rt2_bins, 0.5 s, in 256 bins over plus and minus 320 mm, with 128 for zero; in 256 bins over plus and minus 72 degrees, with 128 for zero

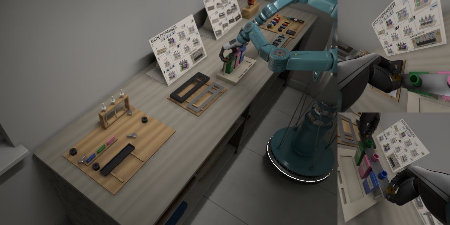R 591 -114 156, -1 0 -100, 95 32 -1, 18, tips 15 31 124, 24 65 125, 6 64 125. L 644 131 155, 0 0 -100, -89 -46 0, 18, tips 16 -31 124, 24 -64 124, 6 -64 124. Base. Camera 378 1563 1139, 29 -64 -72, -91 -42 1

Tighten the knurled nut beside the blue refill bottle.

0 128 128 128 128 127 40 248 128 132 126 128 126 127 128 126 127 128 128 128 128 128 31 247 128 128 128 128 128 128 128 128 128 128 128 128
